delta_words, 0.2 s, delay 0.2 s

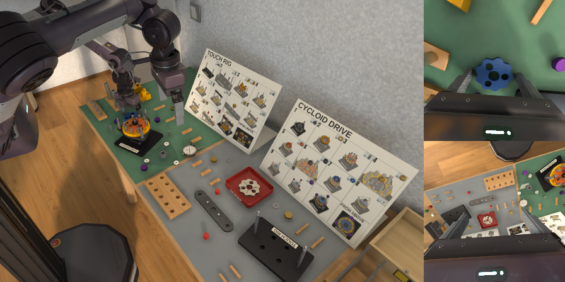R -108 469 632, 0 100 0, -45 0 89, 110. L -371 855 1085, 0 100 0, 87 0 -49, 92. Base. Camera 869, 0 68 73, 100 0 0

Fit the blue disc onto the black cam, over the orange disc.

R right 0 tipaway 0 L right 1 tipaway 0 close 40 B500500500
